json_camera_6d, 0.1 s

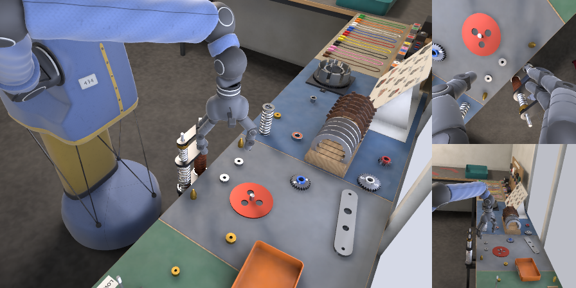R 25 2 928, -3 73 68, -100 1 -6, 104, tips 0 -68 177, 15 59 178, -15 59 178. Base. Camera 782, 3 -73 -68
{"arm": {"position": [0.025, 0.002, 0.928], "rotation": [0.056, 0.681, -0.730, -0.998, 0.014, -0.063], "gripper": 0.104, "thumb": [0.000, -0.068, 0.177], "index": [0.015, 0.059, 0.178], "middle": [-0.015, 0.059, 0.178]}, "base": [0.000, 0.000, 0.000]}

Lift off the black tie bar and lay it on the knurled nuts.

{"arm": {"position": [0.016, -0.019, 0.918], "rotation": [-0.005, 0.677, -0.736, -0.999, -0.032, -0.022], "gripper": 0.087, "thumb": [0.000, -0.060, 0.177], "index": [0.015, 0.047, 0.178], "middle": [-0.015, 0.047, 0.178]}, "base": [0.000, 0.000, 0.000]}
